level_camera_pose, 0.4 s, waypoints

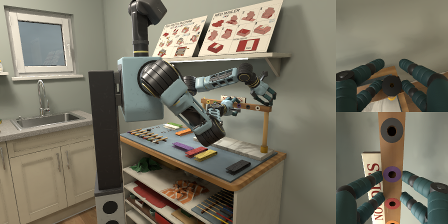R 374 221 1236, 70 -1 71, 1 100 1, 21, tips 19 -18 131, 19 19 131, -19 19 131, -19 -18 131. L 508 177 1119, 69 65 33, 43 0 -90, 20, tips 19 18 131, 19 -19 131, -19 -22 131, -19 22 131. Base. Camera 1368, 0 20 98, 100 2 0
R593555559570499571501600501021t500500500i500500500m500500500r500500500 L627544530569565533543500410020t500500500i500500500m500500500r500500500 B500500500

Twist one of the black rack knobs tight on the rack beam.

R593556559570499571501600500006t500530485i500455468m500455468r500546460 L627545529572565476468500405000t500490495i500515494m500521492r500478492
